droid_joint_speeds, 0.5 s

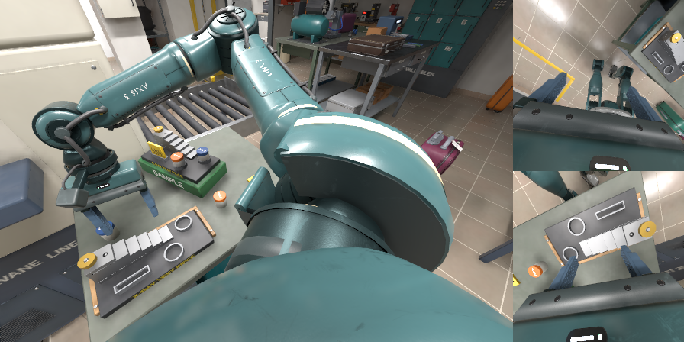R joints 115 43 -119 111 -66 73 93, 398 -164 122, -13 10 -99, 57 82 1, 78. L joints 131 50 -95 123 -53 97 -105, 307 173 296, 0 0 -100, 0 -100 0, 110. Torso joints 358. Base. Head -65 43. Camera 64 -75 471, 30 -66 -69, -91 -42 0

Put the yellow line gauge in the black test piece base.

[-0.07, 0.81, -0.10, -0.03, 0.11, 0.45, -0.85, 0.29, 0.00, 0.00, 0.00, 0.00, 0.00, 0.00, 0.00, 0.00, 0.000, 0.000, 0.000, 0.000, 0.00, 0.00]
